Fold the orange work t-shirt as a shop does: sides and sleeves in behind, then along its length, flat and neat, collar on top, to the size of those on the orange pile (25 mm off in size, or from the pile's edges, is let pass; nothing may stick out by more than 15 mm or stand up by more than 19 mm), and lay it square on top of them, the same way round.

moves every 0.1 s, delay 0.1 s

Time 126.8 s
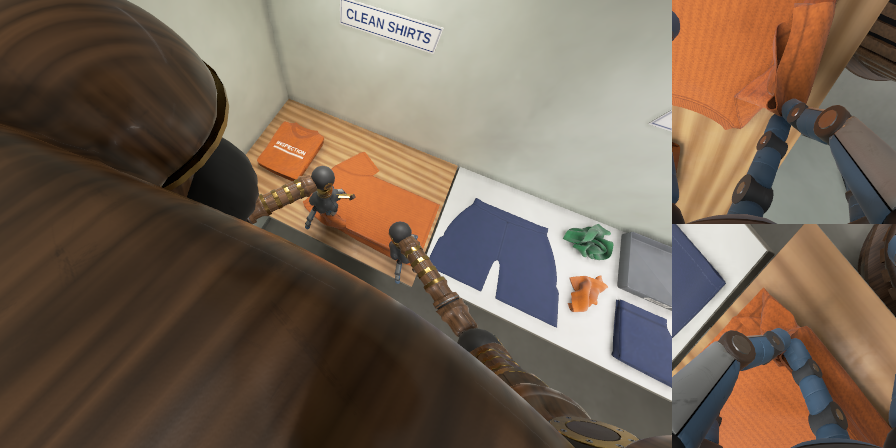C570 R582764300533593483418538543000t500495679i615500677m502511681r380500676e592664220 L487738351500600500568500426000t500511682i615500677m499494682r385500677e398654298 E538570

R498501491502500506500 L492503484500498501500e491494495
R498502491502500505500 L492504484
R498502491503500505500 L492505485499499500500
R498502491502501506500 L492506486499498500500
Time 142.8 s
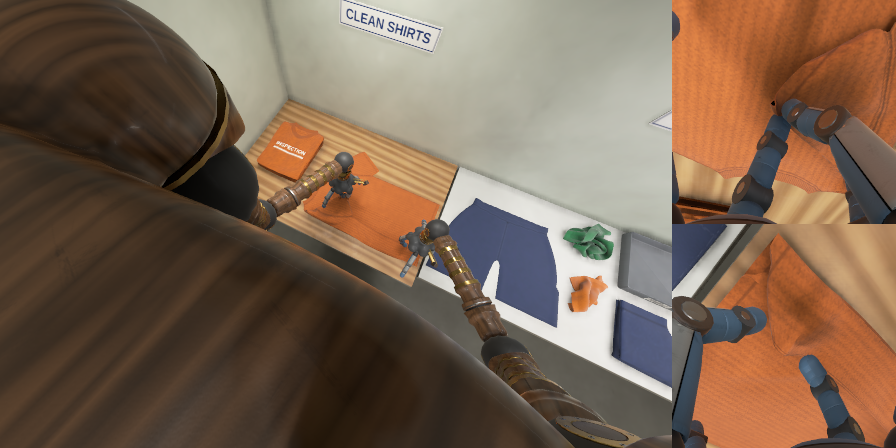C570 R591766314500600500411500546051t500465679i646500657m500535679r354500658e603659216 L507766388500600500558500418000t500511682i615500677m498494682r385500677e437665316 E538570

L502504503500501500500
L502504504
L502504503
L502504503
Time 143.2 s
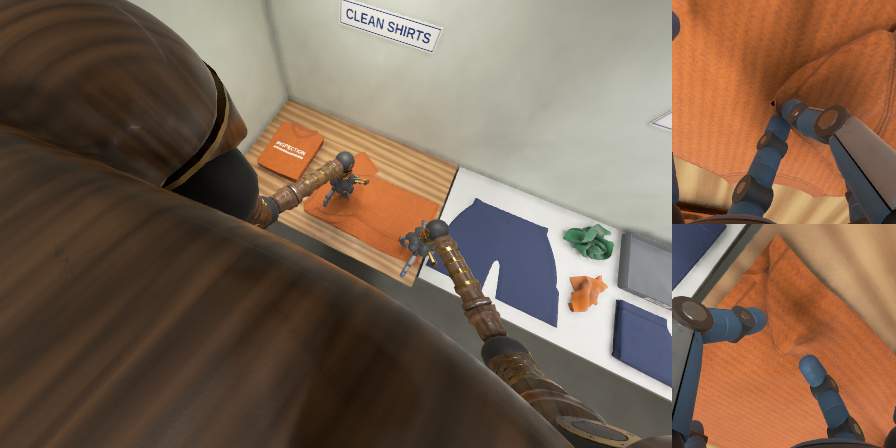C570 R591766314500600500411500546051t500465679i646500657m500535679r354500658e603659216 L508768390500600500557500418000t500511682i615500677m498494682r385500677e439664319 E538570

L501504502
L501503502
L501502502
L501502501
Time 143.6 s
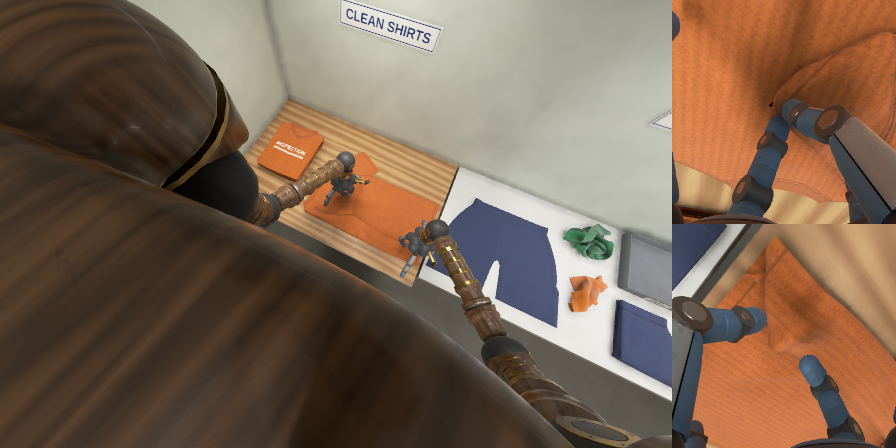C570 R591766314500600500411500546051t500465679i646500657m500535679r354500658e603659216 L509770391500600500557500418000t500511682i615500677m498494682r385500677e440664321 E538570

L501502501
L501502501
L500501500
L500500499
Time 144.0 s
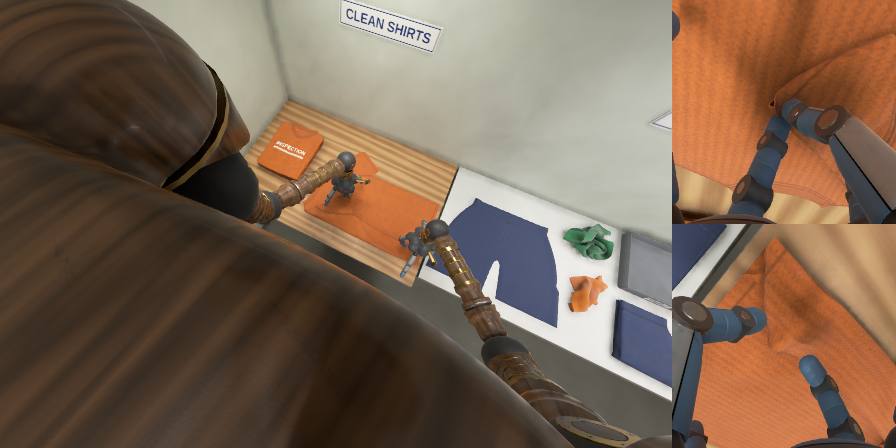C570 R591766314500600500411500546051t500465679i646500657m500535679r354500658e603659216 L509771392500600500557500418000t500511682i615500677m498494682r385500677e441663323 E538570

hold
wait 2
Lt500470480i501500500m502540472r499500500
Lt500486489i511500495m502519488r489500495
Lt500507495i520500489m502491498r483500491
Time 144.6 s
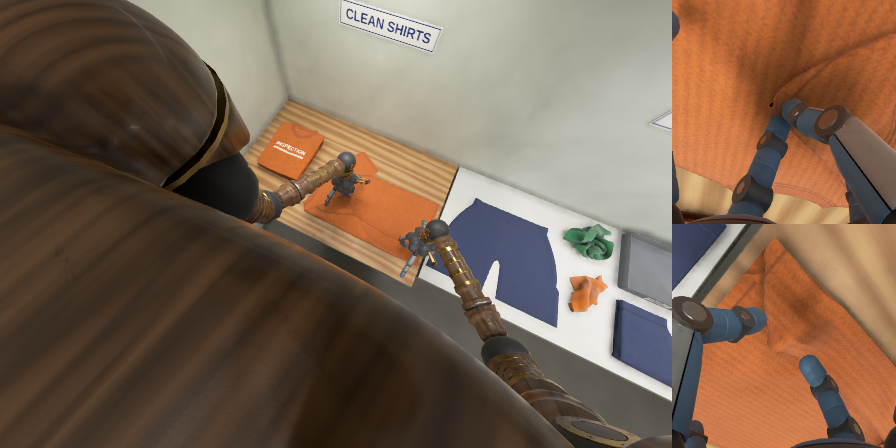C570 R591766314500600500411500546051t500465679i646500657m500535679r354500658e603659216 L509772392500600500557500418000t500511682i617500676m498494682r383500677e441663323 E538570

Lt500520497m502478498r479500487
Lt500521500i516500489m502471497r484500489
Lt500515501i514500489m500478499r486500489
Lt500504500i510500492m500490500
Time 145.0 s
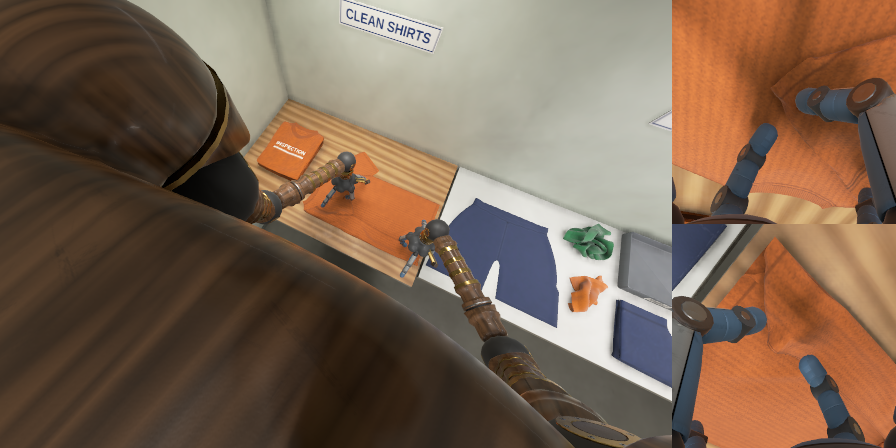C570 R591766314500600500411500546051t500465679i646500657m500535679r354500658e603659216 L510772392500600500557500418038t500531679i639500664m500473679r361500663e441663323 E538570

hold
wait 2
L499498499
hold
hold
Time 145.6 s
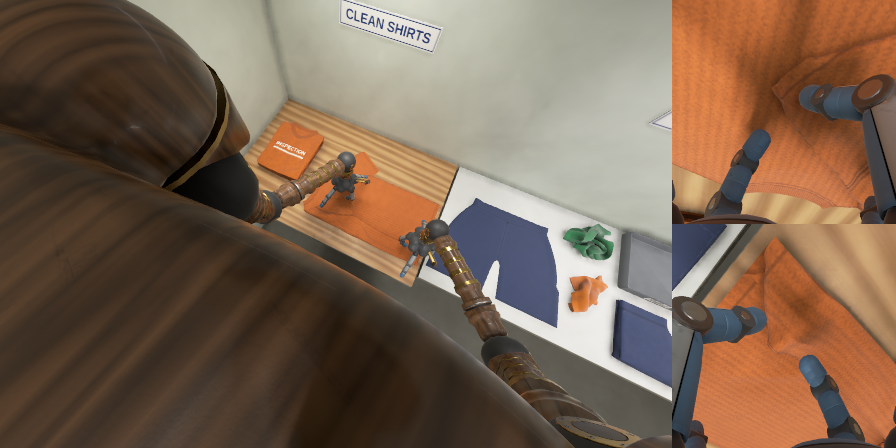C570 R591766314500600500411500546051t500465679i646500657m500535679r354500658e603659216 L509771392500600500557500418046t500532679i646500657m500467679r355500658e441663323 E538570

hold
L500498499
hold
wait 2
L499498498
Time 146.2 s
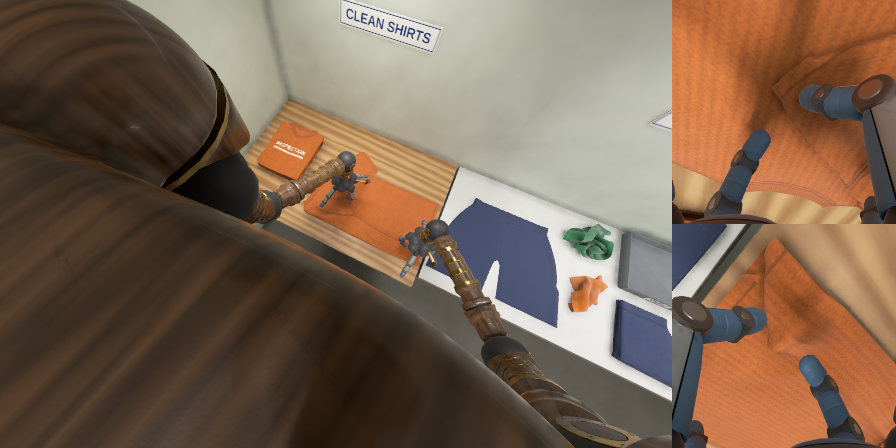C570 R591766314500600500411500546051t500465679i646500657m500535679r354500658e603659216 L510771392500600500557500418045t500532679i646500657m500467679r355500658e441663323 E538570

L499496499
L500494499500498500500
L500492500500497500500
L500491500500497500500
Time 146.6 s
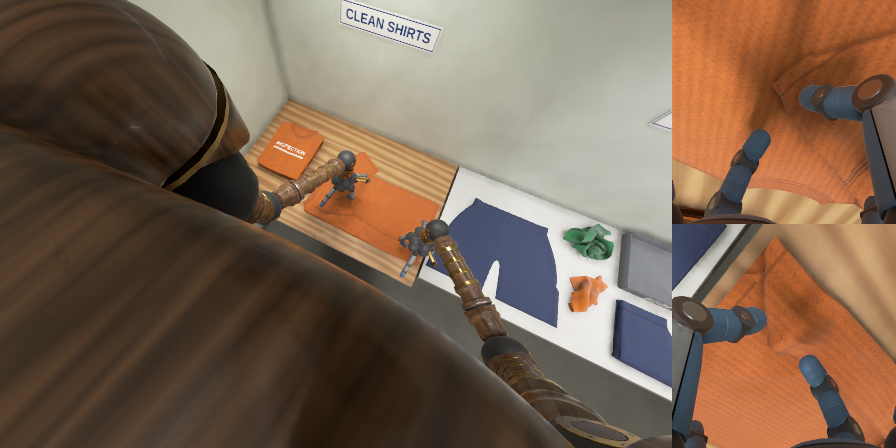C570 R591766314500600500411500546051t500465679i646500657m500535679r354500658e603659216 L510769392500600500559500419045t500532679i646500657m500467679r355500658e440664322 E538570

L499491500500496500500
L500491500500496500500
L501490502500496500500
L501489503500495500500
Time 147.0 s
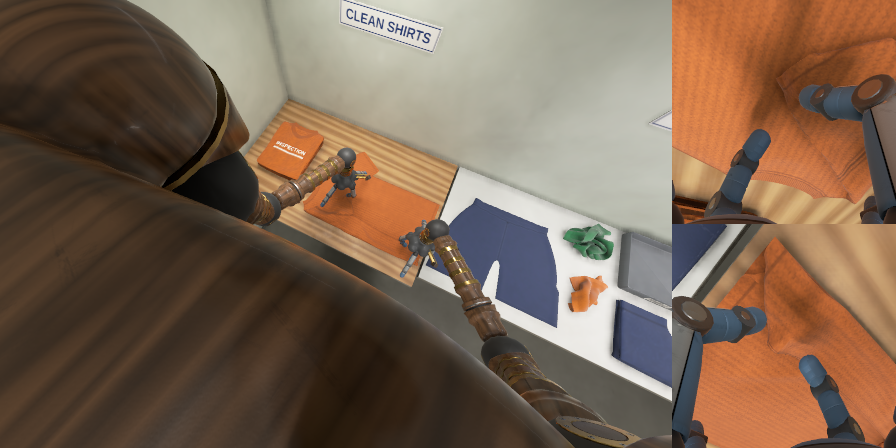C570 R591766314500600500411500546051t500465679i646500657m500535679r354500658e603659216 L510766393500600500563500422045t500532679i646500657m500467679r355500658e440664321 E538570

L501489503500494500500
L501489503500495500500
L502489505500495500500
L501491505500495500500
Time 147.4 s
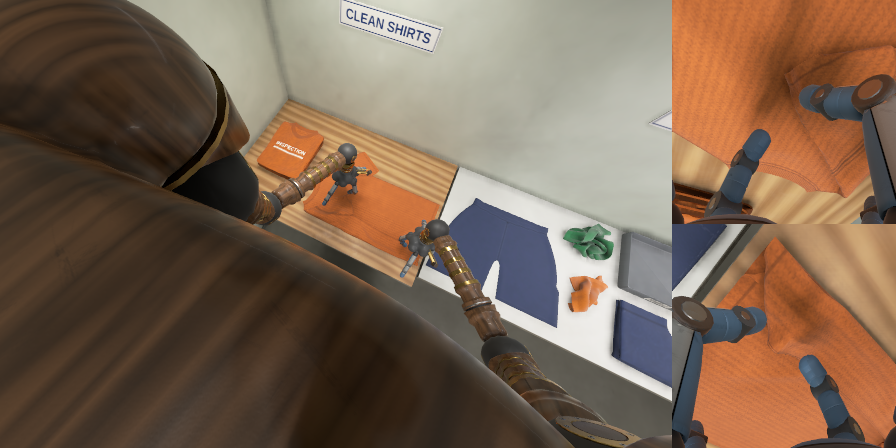C570 R591766314500600500411500546051t500465679i646500657m500535679r354500658e603659216 L510761395500600500569500428045t500532679i646500657m500467679r355500658e440664322 E538570

L501494503500496500500e494493515
L500497501e489490519
L499498500e494493513
Le499497505
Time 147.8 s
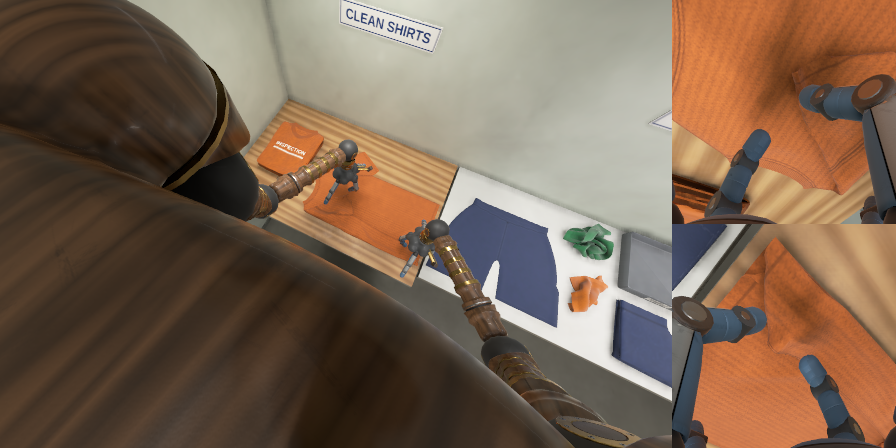C570 R591766314500600500411500546051t500465679i646500657m500535679r354500658e603659216 L511759397500600500573500431045t500532679i646500657m500467679r355500658e438661327 E538570

hold
hold
R501496499 L499495498500501500500
R501492500 L498491496500502500500
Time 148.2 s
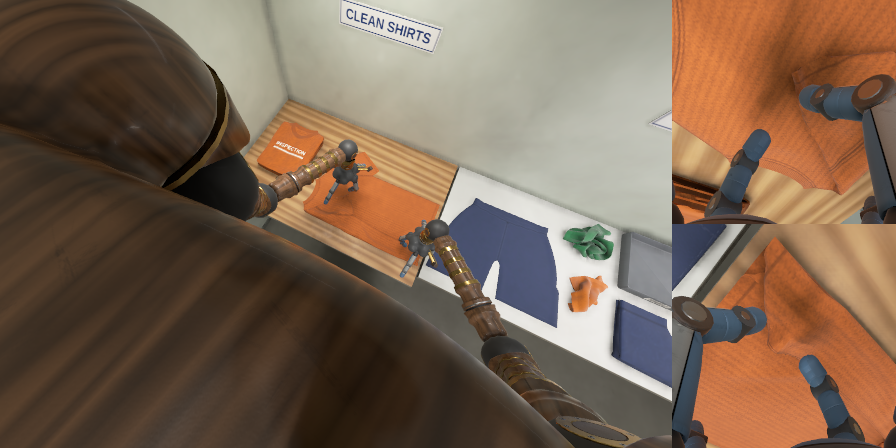C570 R591766314500600500411500546051t500465679i646500657m500535679r354500658e603659216 L511759397500600500572500431045t500532679i646500657m500467679r355500658e438661327 E538570

R502489501 L497487495500503500500
R503487502 L497485495500505500500
R503484503e502499502 L497482494500506500500
R503483503 L496480494500506500500
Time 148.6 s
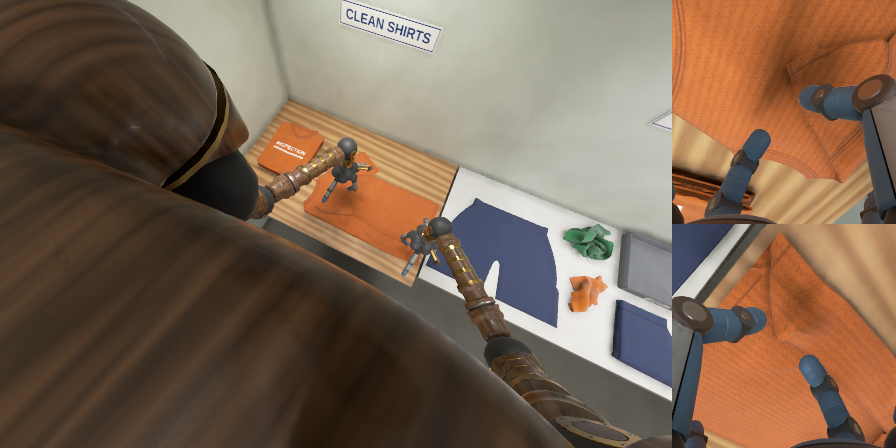C570 R592761315500600500411500546051t500465679i646500657m500535679r354500658e605659216 L510753395500600500568500427045t500532679i646500657m500467679r355500658e435661326 E538570

R504483505 L496479494500506500500
R505482506 L496478494500507500500
R505482507 L497477495500507501500
R505483508 L497477496500507501500
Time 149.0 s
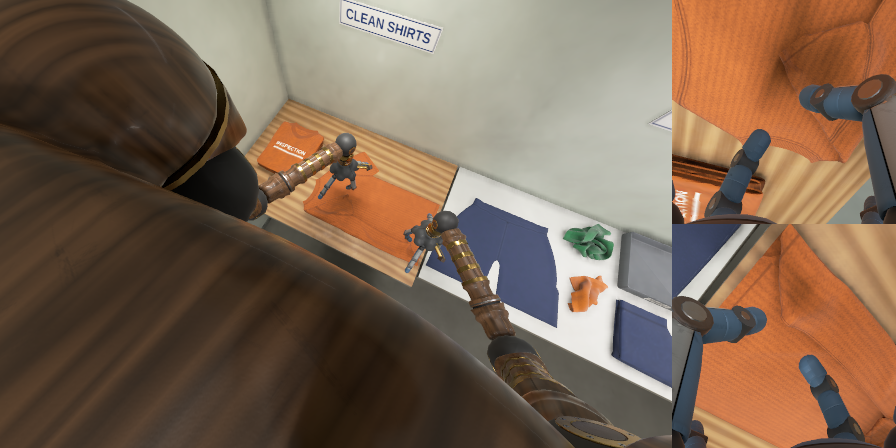C570 R594753318500600500411500546051t500465679i646500657m500535679r354500658e607658217 L508744393500600501560500420045t500532679i646500657m500467679r355500658e430660325 E538570

R506484509 L497478496499507500500
R506485508 L497479497499506500500e491493509
R505487507 L498481498500506500500
R505489507 L498483498500505500500
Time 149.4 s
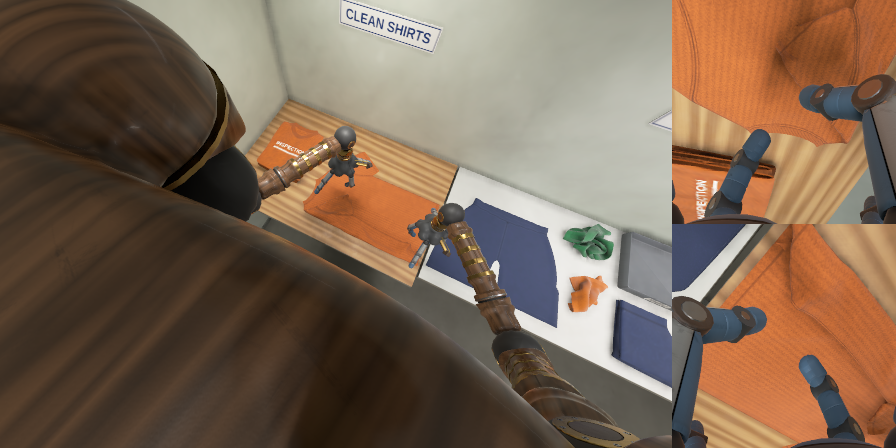C570 R596746322500600500411500546051t500465679i646500657m500535679r354500658e609656219 L507735392500600501552500414045t500532679i646500657m500467679r355500658e425658327 E538570

R504491505 L499486497500504500500
R503493504 L498489498500503500500
L499494498
hold
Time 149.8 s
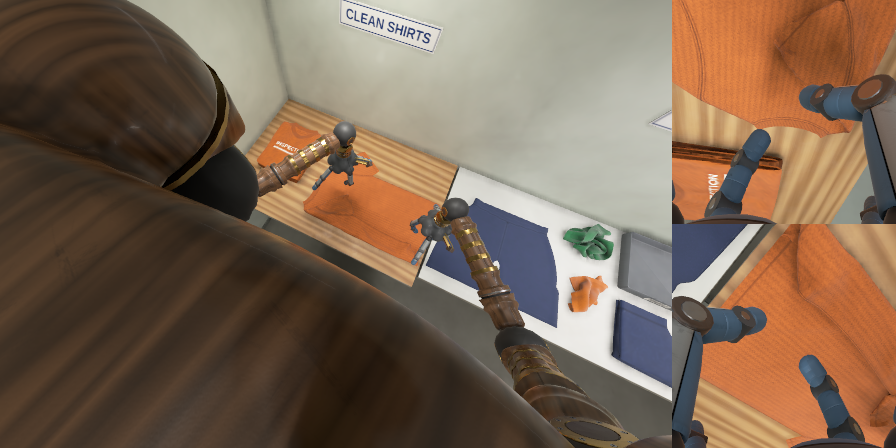C570 R598743324500600500411500546051t500465679i646500657m500535679r354500658e611655222 L506729392500600501547500412045t500532679i646500657m500467679r355500658e423656328 E538570

hold
L500499499
R500498499
R501494501
R503491504
